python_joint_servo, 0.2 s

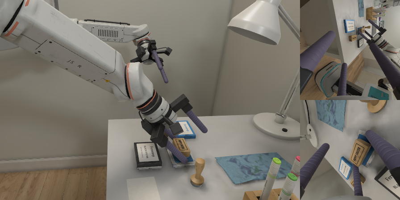R joints 126 -8 21 73 -59 -27 -75, 851 -26 49, 67 1 -74, -36 -87 -34, 100. L joints 97 36 69 33 17 -99 -150, 818 300 124, 18 -84 -51, 11 -50 86, 95. Torso joints 544. Camera 653 -540 421, 15 89 -42, 99 -15 4
right.servo_j([2.203, -0.133, 0.372, 1.279, -1.023, -0.477, -1.301])
right.gripper.move(0.100)
left.servo_j([1.701, 0.636, 1.197, 0.575, 0.298, -1.722, -2.619])
left.gripper.move(0.095)
torso.move(0.544)

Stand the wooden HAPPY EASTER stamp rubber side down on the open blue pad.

right.servo_j([2.255, -0.134, 0.371, 1.336, -1.022, -0.471, -1.283])
left.servo_j([1.703, 0.639, 1.196, 0.582, 0.296, -1.718, -2.620])
